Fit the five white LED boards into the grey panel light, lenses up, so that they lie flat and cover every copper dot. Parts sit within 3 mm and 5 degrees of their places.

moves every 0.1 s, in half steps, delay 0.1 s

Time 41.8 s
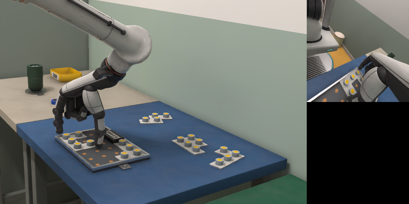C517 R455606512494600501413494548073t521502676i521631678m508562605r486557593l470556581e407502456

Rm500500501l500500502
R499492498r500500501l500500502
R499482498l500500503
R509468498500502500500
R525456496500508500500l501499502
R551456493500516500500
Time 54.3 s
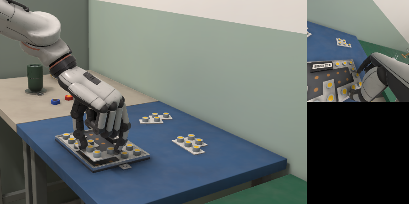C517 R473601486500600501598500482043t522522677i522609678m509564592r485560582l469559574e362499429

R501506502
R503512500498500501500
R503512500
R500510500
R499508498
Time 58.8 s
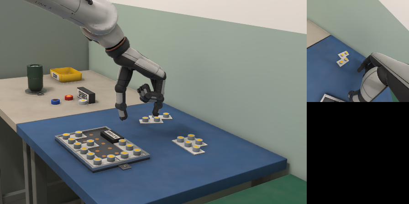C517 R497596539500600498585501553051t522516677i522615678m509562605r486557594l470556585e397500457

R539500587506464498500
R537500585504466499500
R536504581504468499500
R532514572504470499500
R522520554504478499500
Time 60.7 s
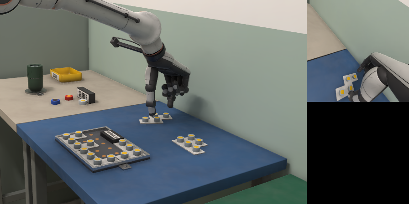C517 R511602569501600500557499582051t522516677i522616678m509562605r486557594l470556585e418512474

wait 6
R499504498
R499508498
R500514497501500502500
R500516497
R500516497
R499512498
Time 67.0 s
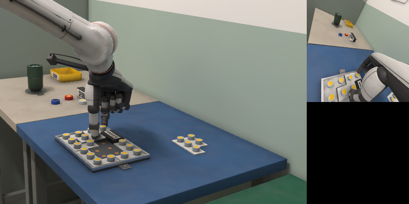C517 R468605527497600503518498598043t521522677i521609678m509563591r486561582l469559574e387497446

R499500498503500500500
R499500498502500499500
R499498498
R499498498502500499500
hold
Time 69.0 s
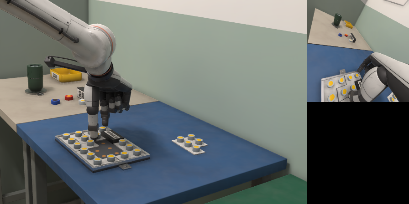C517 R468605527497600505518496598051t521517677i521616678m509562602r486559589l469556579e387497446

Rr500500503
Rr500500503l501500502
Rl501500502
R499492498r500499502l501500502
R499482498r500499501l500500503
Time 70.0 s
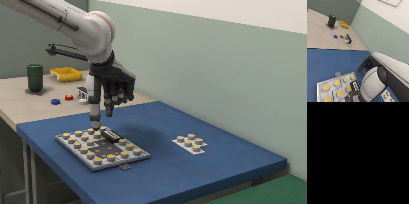C517 R472597526498600505529496596051t521517677i521616678m509561606r486557594l469556584e384497444

R547494495499536498500
R547498495499536498500
R549500494499538498500
R547500495498536497500
R546500497498534497500
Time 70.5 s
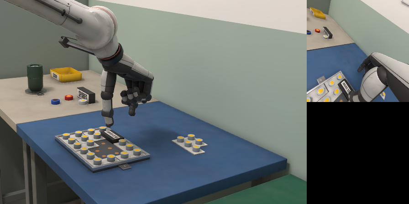C517 R485596525499600505560497580051t521517677i521616678m509561606r486557594l469556584e386497445

R542498498499532498500
R542498498499532498500
R539500497498530497500
R539500497498528497500
R537498499499528498500
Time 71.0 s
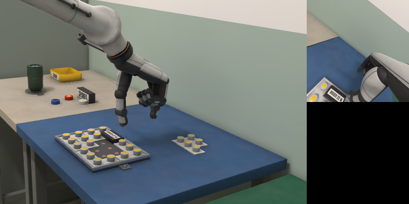C517 R498596524500600503582498557051t521517677i521616678m509561606r486557594l469556584e390497448

R537498496499530498500
R539498494498532497500
R542500495498532497500
R546500497499534498500
R549500497497536500500
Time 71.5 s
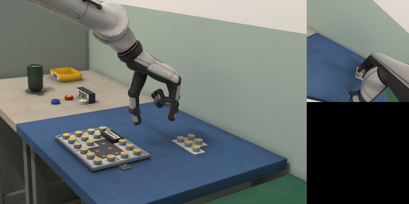C517 R508596523501600502594498534051t521517677i521616678m509561606r486557594l469556584e396499453

R549498497497536500500
R549498497499538498500
R547500495499538498500
R547504495496536498500
R543508496497532500500
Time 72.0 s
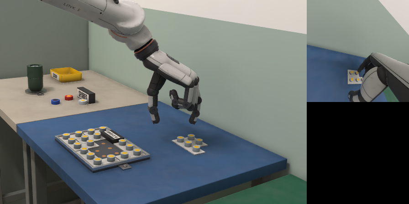C517 R521596522501600502600499499051t521517677i521616678m509561606r486557594l469556584e406503461

R536514497497528500500
R529520495497522500500
R519524498499514498500
R509522498499508498500
R503514498
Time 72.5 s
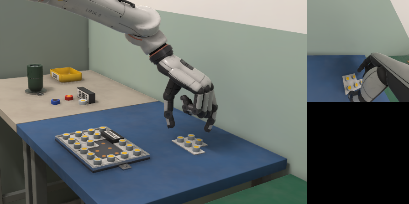C517 R529601522500600500598500479051t521517677i521616678m509561606r486557594l469556584e414507467

hold
R499500498
hold
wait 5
R499504498
R499508498
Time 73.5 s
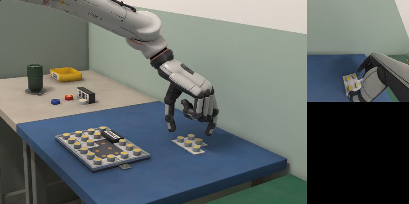C517 R530602522501600499598499478051t521517677i521616678m509561606r486557594l469556584e414508467

R499516498
R500518500
R500518500500502500500
R499512498
R497508500
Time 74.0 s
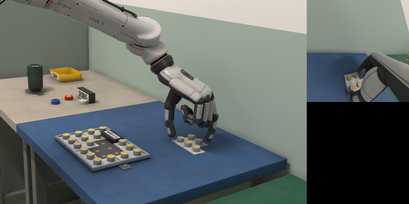C517 R530607522501600499597499477051t521517677i521616678m509561606r486557594l469556584e416509468

R499504498
R499502498
hold
hold
hold
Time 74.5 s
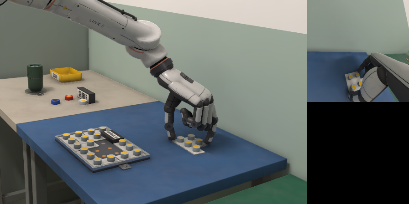C517 R530608522501600499597499477051t521517677i521616678m509561606r486557594l469556584e416509468

Rt500505500i500495500
R499496498
Rt500505500i500495500
Rt500504500i500494500
Rt500504500i500494500
Rt500501500i500498500
Rt501505499i501495499m500500497r500500498l501500498
Rt501506499i501494499m500499495r500500496l501501496
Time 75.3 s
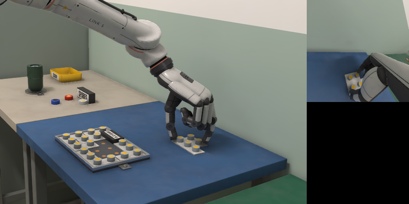C517 R530608522501600499597499477043t521522677i521609678m509562605r486557593l470556584e416509468

Rt500508499i501492499r500500496
Rm500500495r500500496l501501496
R499496498m500500495r500500496l500501497
R499490498m500500496r500500496l500501497
R499478498m500500496r500501496l500501497
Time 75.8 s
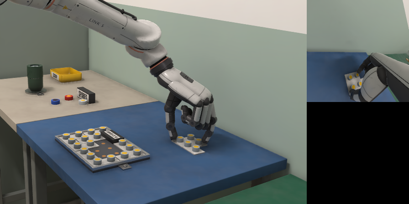C517 R530607522501600499597499477041t521522676i521609678m509561597r486557586l470558578e416508468

R499466498
R495458497500506500500m500501497r499501497l500501497
R491458495500516500500
R485464494500524500500m500502498r499502498
R481476492500528500500
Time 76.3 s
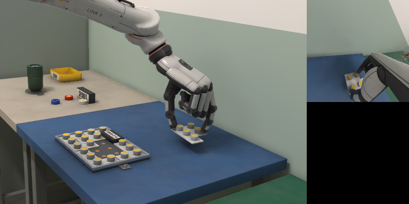C517 R528598521501600500594499467042t521522676i521609678m509562593r486559582l469559574e413507467

R480486491500532500500
R478494489498536501500
R476500489498538501500
R476500489498538501500
R476498489498538501500
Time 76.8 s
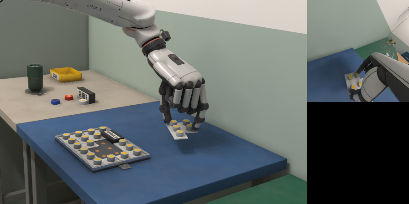C517 R522596518501600500578499438043t521522676i521609678m509563592r485560582l469559574e414509471

R477500490498538501500
R477502490498538501500
R476500489500538503500
R476500489500540503500
R476500489498540501500
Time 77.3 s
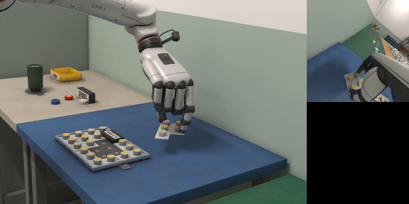C517 R516596516500600500551500414043t521522676i521609678m509563592r485560582l469559574e417512475

R476500489497538502500
R476500489500538503500
R477500487500538503500
R477502487500538503500t501507499i500493499
R477502487498538501500
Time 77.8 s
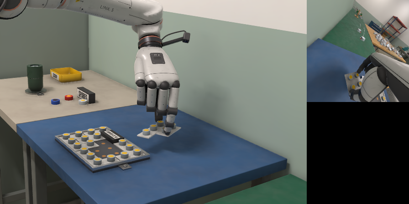C517 R509596513500600500518500402042t521522676i521609678m509563592r485560582l469559574e421516478

R477500487498538501500
R476498489500538503500
R477500487500538503500
R477502487500538503500
R477502487500540503500
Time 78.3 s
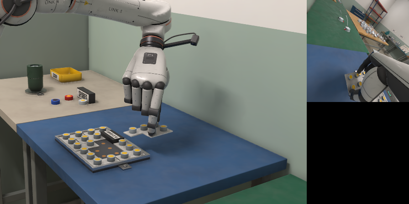C517 R503596511499600500482500402043t522522676i521609678m509563592r485560582l469559574e425519480

R476500486500540503500
R476500486500538503500
R474500487501538502500
R476500489501538502500
R476498486500538503500
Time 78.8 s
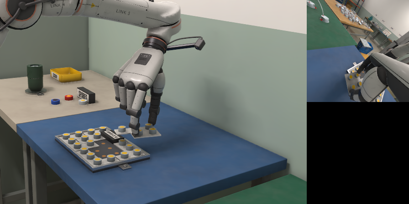C517 R497596508498600501448500414043t522522676i521609678m509563592r485560582l469559574e427520478

R476500486500538503500
R476500489501538502500
R477498487501538502500
R476498486501536502500
R474500487501538502500
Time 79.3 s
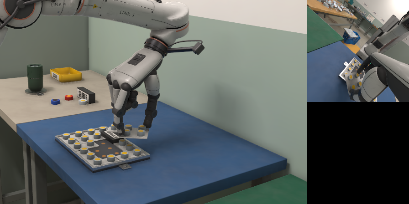C517 R491596505498600501422499438043t522522676i521609678m509563592r485560582l469559574e428518474

R474500487501538502500
R474498487501538502500
R477498487501536502500
R476498489501538502500
R476500489501538502500
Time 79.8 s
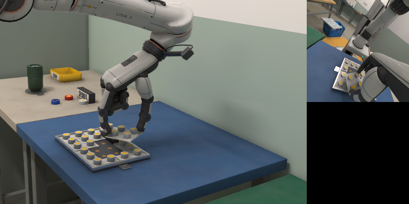C517 R484596503498600502405499470043t522522676i521609678m509563592r485560582l469559574e426514468

R474498487501538502500
R474498487500536500500
R476500489502536499500
R478504489503534500500
R481506489503530500500
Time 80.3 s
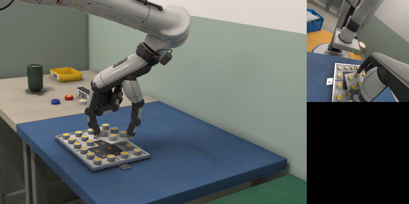C517 R478597500499600503400499507043t522522676i521609678m509563592r485560582l469559574e420509461

R484512492501524502500
R488516494501516502500
R493516495502510499500
R496510495502504499500
R498504497
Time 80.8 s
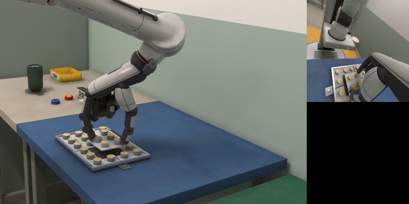C517 R476601499500600503402499519043t522522676i521609678m509563592r485560582l469559574e418507458

hold
hold
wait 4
R497502500
R496504498502498499500
R496508498
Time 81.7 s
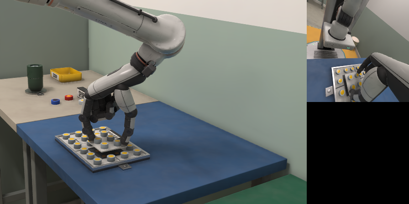C517 R476602499500600504402499518043t522522676i521609678m509563592r485560582l469559574e418507458

R498510497
R499510498
R500508500
R500508500t499507500
R499506498
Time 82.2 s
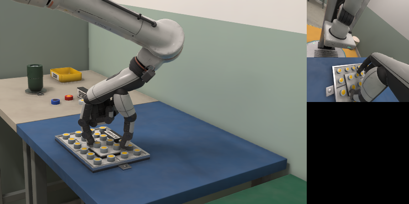C517 R476605499500600504402499517043t522522676i521609678m509563592r485560582l469559574e418507458

R499504498
R499502498
R499502498
hold
R499500498
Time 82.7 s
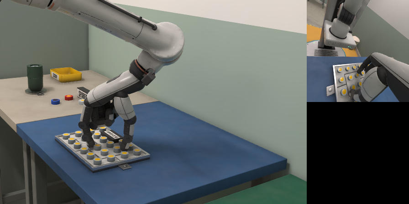C517 R476606499500600504402499517043t521522677i521608678m509563592r485560582l469559574e419507458

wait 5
Rt501504500i501497500
Rt500501500i500499500
Rt500499500i500501500
Rt500498500i500502500
Rt500498500i500502500
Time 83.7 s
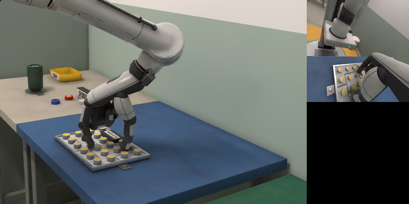C517 R476606499500600504402499517046t520520677i521611678m509563592r485560582l469559574e419507458

Rt500497500i500503500
Rt500496500i500505500m500499505r500498503l500499502
Rm500499508r501496505l501496505
Rt501499500m500500509r500498509l501497505
Rm500500507l500499503
Rm500500505r500501505l501500502
Rr500500503l501500502
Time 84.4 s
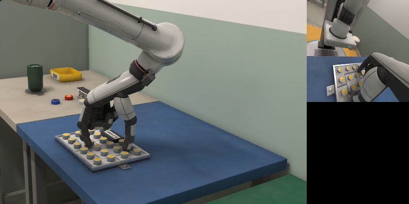C517 R476606499500600504402499517051t521517677i521616678m509562603r486557591l469556579e419507458

Rm500500502l501500502
Rr500500502l500500503
R499492498r500500501
R499484498l500500502
R499474498
R499464498l501500501
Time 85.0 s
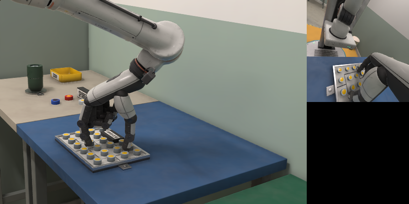C517 R476604499500600504402499517051t521517677i521616678m509562605r486557594l469556584e418507458

R499464498
R497472500
R497486500
R499494498
hold
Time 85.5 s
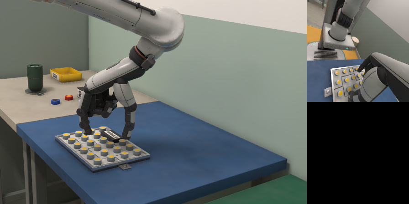C517 R475597499500600504402499517051t521517677i521616678m509562605r486557594l470555584e416506457

hold
R500492500t500495500i500506500
R500482500t500489500i500511500
R499466498t500484500i500515500
R498454497t500483500i500516500
R499444498t500484500i500515500
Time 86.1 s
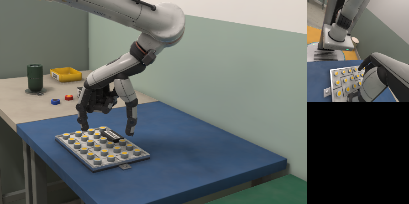C517 R475591499500600504402499517076t521500677i521633678m509562605r486557594l470555584e415505457

R499440498t500484498i501512499
R499446498i501509498
R499458498
R500470500
R497482500i500503499
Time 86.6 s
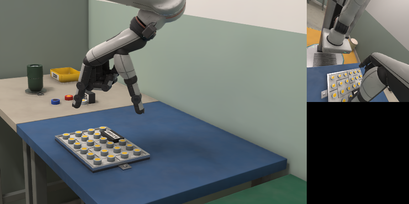C517 R476578499500600505402499517099t521484675i522646677m509562605r486557594l470555584e413504456

hold
R499498498
hold
hold
hold
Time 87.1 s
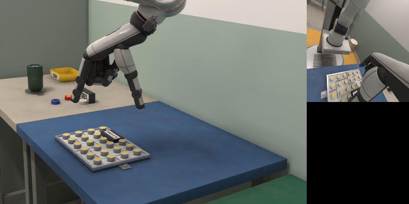C517 R475577499500600504402499517100t521484675i522648676m509562605r486557594l470555584e414505456

hold
hold
hold
hold
hold
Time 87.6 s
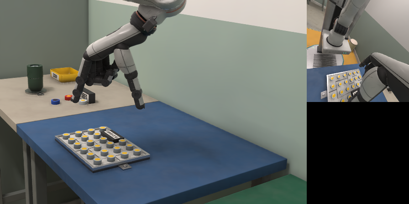C517 R475577499500600504402499517100t521484675i522648676m509562605r486557594l470555584e414505456

hold
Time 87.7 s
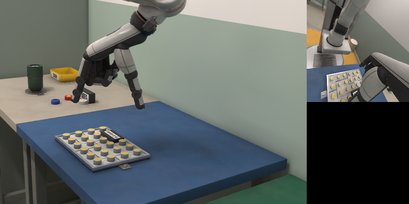C517 R475577499500600504402499517100t521484675i522648676m509562605r486557594l470555584e414505456

hold
hold
hold
hold
hold
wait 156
done
